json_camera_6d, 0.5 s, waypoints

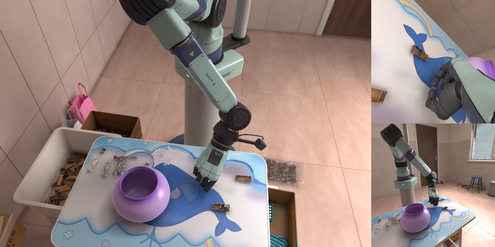R 68 184 905, -19 61 77, -39 67 -63, 1, tips 17 34 107, 19 56 109, 7 43 68, -10 41 60, -22 40 54. Camera 802, 1 -68 -74
{"arm": {"position": [0.068, 0.184, 0.905], "rotation": [0.902, 0.418, -0.112, -0.390, 0.672, -0.629], "gripper": 0.001, "thumb": [0.017, 0.034, 0.107], "index": [0.019, 0.056, 0.109], "middle": [0.007, 0.043, 0.068], "ring": [-0.010, 0.041, 0.060], "little": [-0.022, 0.040, 0.054]}}

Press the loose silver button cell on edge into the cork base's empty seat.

{"arm": {"position": [0.068, 0.192, 0.907], "rotation": [0.754, 0.530, 0.387, -0.165, 0.724, -0.670], "gripper": 0.001, "thumb": [0.018, 0.037, 0.105], "index": [0.019, 0.051, 0.107], "middle": [0.007, 0.043, 0.068], "ring": [-0.010, 0.041, 0.060], "little": [-0.021, 0.040, 0.054]}}
